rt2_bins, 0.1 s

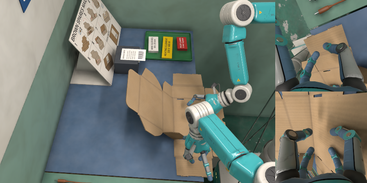R 465 -11 812, 77 2 -64, -46 70 -54, 53, tips 0 -33 123, 33 0 123, 0 34 124, -32 0 123. L 470 231 857, -9 21 -97, 92 38 -1, 15, tips 0 15 123, 96 0 109, 0 -14 123, -97 0 107. Base. Camera 641 736 1821, 5 -64 -77, -100 -7 0

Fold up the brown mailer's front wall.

0 134 126 130 126 155 128 120 128 128 128 128 128 128 128 128 128 128 128 128 111 137 125 122 124 135 224 128 128 128 128 128 128 128 128 128 128 128 128 128 128 128
